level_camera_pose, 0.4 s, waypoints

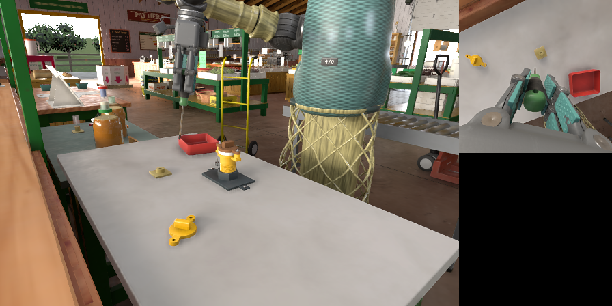R -116 71 769, -12 99 -1, 4 2 100, 28. Camera 331, 0 32 95, 100 -2 0
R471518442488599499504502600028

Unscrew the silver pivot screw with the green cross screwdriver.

R491510435496600501538501592015
